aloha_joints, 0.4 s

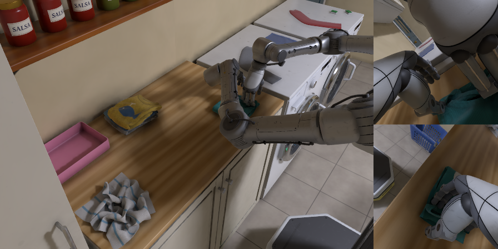R joints 54 41 -57 110 74 -81 -20, 569 -106 46, 0 -33 -94, -2 94 -33, 50, tips 13 17 134, 25 83 135, 7 83 135, -11 84 132. L joints 56 18 -48 74 91 -53 -46, 675 -112 44, 1 -34 -94, -3 94 -34, 49, tips 13 -18 134, 25 -84 136, 7 -84 135, -11 -84 131. Torso joints 769. Base. Camera 54 969 915, 49 -56 -67, -76 -65 0
[0.973, 0.323, -0.839, 1.298, 1.580, -0.926, -0.802, 0.47, 0.013, -0.018, 0.134, 0.025, -0.084, 0.136, 0.007, -0.084, 0.135, -0.011, -0.084, 0.131, 0.938, 0.722, -1.003, 1.916, 1.286, -1.409, -0.345, 0.48, 0.013, 0.017, 0.134, 0.025, 0.083, 0.135, 0.007, 0.083, 0.135, -0.011, 0.084, 0.132, 0.769, 0.000, 0.000, 0.000]

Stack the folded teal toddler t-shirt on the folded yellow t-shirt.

[0.983, 0.333, -0.835, 1.322, 1.576, -0.935, -0.773, 0.48, 0.014, -0.018, 0.134, 0.025, -0.084, 0.136, 0.007, -0.084, 0.135, -0.011, -0.084, 0.131, 0.952, 0.730, -0.991, 1.929, 1.305, -1.424, -0.336, 0.48, 0.013, 0.018, 0.134, 0.025, 0.083, 0.135, 0.007, 0.084, 0.135, -0.011, 0.085, 0.132, 0.769, 0.000, 0.000, 0.000]
